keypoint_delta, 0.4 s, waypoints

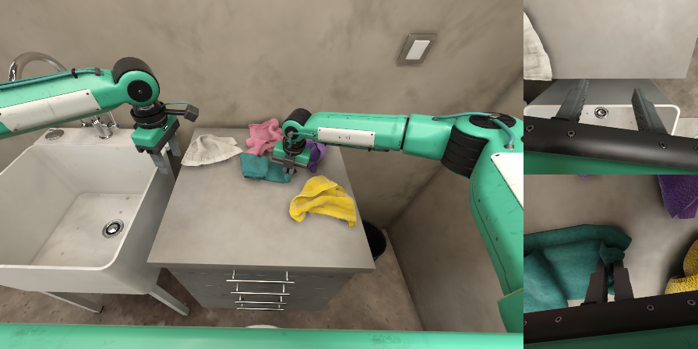R 89 575 508, -5 100 2, 95 5 -32, 8. L -237 409 409, 0 100 0, -21 0 -98, 56. Base. Camera 1460, 0 75 66, 100 0 0

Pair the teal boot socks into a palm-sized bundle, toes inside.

R496502501506501497497500500 L500500501 B500500500
